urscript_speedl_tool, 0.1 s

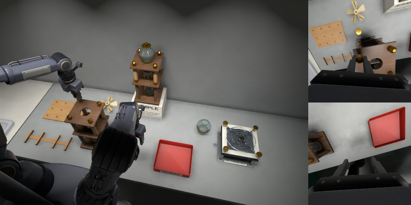R -112 836 477, 0 100 0, 91 0 -41, 70. L -414 761 689, 0 100 0, 88 0 -48, 21. Base. Camera 1887, -2 77 64, 100 2 0

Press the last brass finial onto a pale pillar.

speedl(in_tool([0.000, 0.000, 0.000, 0.00, 0.00, 0.00]), a=5) # right
rq_move(93) # right
speedl(in_tool([0.001, 0.002, 0.057, 0.00, 0.00, 0.00]), a=5) # left
rq_move(255) # left
set_base([0.000, 0.000, 0.00])
